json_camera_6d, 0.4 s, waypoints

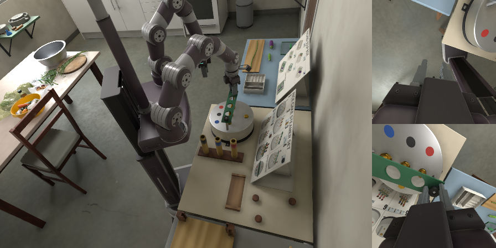R 270 -188 1329, 21 64 74, -28 -68 68, 27. L 119 -312 1433, 20 64 74, -17 77 -62, 36. Base. Camera 1116, -21 -64 -74
{"right": {"position": [0.270, -0.188, 1.329], "rotation": [-0.937, 0.347, -0.036, -0.279, -0.683, 0.675], "gripper": 0.027}, "left": {"position": [0.119, -0.312, 1.433], "rotation": [0.965, -0.002, -0.264, -0.168, 0.766, -0.621], "gripper": 0.036}, "base": [0.000, 0.000, 0.000]}

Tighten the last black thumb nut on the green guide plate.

{"right": {"position": [0.269, -0.189, 1.328], "rotation": [-0.762, -0.368, 0.533, 0.613, -0.675, 0.410], "gripper": 0.000}, "left": {"position": [0.119, -0.312, 1.433], "rotation": [0.965, -0.002, -0.264, -0.168, 0.767, -0.620], "gripper": 0.036}, "base": [0.000, 0.000, 0.001]}
